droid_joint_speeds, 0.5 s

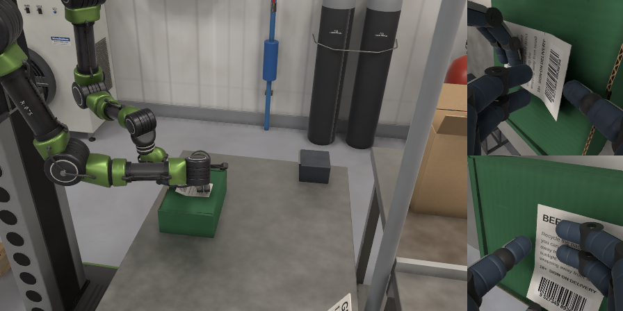R joints -17 10 77 70 -84 86, 481 78 112, -5 50 -86, 22 -84 -50, 20, tips 0 -20 145, 12 17 146, -12 16 146. L joints -38 -17 115 -3 -95 42, 401 59 119, 71 5 -71, -71 -4 -71, 26, tips 0 24 146, 12 -19 147, -12 -19 146. Torso joints 719. Base. Camera 775 -1082 943, -14 84 -52, 98 17 1

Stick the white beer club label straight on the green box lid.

[0.00, 0.00, 0.00, 0.00, 0.00, 0.00, 0.70, 0.000, 0.000, 0.000, 0.000, 0.002, 0.000, 0.000, 0.003, -0.002, 0.00, 0.01, 0.00, 0.00, 0.00, 0.00, 0.82, 0.000, -0.006, 0.001, 0.000, 0.000, 0.000, 0.000, 0.000, 0.000, 0.000, 0.000, 0.000, 0.000]
